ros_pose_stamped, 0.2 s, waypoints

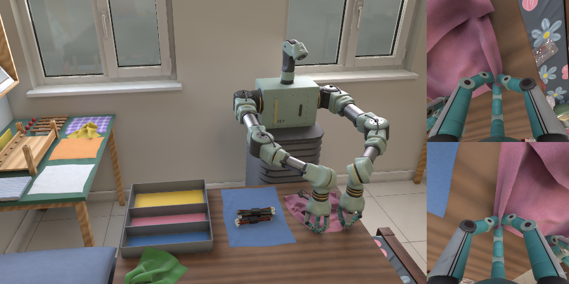R 627 -37 15, 0 1 -100, -1 100 1, 4, tips 0 -7 145, 9 7 147, -10 6 147. L 619 93 15, 0 -2 -100, -2 100 -2, 4, tips 0 6 145, 10 -6 146, -9 -7 146. Base. Camera 1656 -543 973, -88 10 -47, 12 99 -2
right_pose: {position: {x: 0.6267, y: -0.0371, z: 0.0150}, orientation: {x: -0.007, y: 1.000, z: 0.007, w: 0.000}}
right_gripper: {position: 0.0037}
right_thumb: {thumb_x: 0.0000, thumb_y: -0.0065, thumb_z: 0.1451}
right_index: {index_x: 0.0095, index_y: 0.0065, index_z: 0.1465}
right_middle: {middle_x: -0.0095, middle_y: 0.0064, middle_z: 0.1465}
left_pose: {position: {x: 0.6192, y: 0.0930, z: 0.0148}, orientation: {x: 0.008, y: -1.000, z: 0.009, w: 0.001}}
left_gripper: {position: 0.0036}
left_thumb: {thumb_x: 0.0000, thumb_y: 0.0063, thumb_z: 0.1449}
left_index: {index_x: 0.0099, index_y: -0.0063, index_z: 0.1464}
left_middle: {middle_x: -0.0091, middle_y: -0.0068, middle_z: 0.1463}
base: {forward: 0.0000, left: 0.0000, turn_left: 0.000}

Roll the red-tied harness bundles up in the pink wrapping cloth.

right_pose: {position: {x: 0.6264, y: -0.0370, z: 0.0131}, orientation: {x: -0.008, y: 1.000, z: 0.008, w: -0.001}}
right_gripper: {position: 0.0004}
right_thumb: {thumb_x: 0.0000, thumb_y: -0.0013, thumb_z: 0.1421}
right_index: {index_x: 0.0004, index_y: 0.0009, index_z: 0.1416}
right_middle: {middle_x: -0.0005, middle_y: 0.0008, middle_z: 0.1415}
left_pose: {position: {x: 0.6186, y: 0.0928, z: 0.0123}, orientation: {x: 0.008, y: -1.000, z: 0.009, w: 0.002}}
left_gripper: {position: 0.0004}
left_thumb: {thumb_x: 0.0000, thumb_y: 0.0010, thumb_z: 0.1421}
left_index: {index_x: 0.0009, index_y: -0.0003, index_z: 0.1414}
left_middle: {middle_x: -0.0011, middle_y: -0.0008, middle_z: 0.1413}
base: {forward: -0.0001, left: -0.0001, turn_left: 0.000}
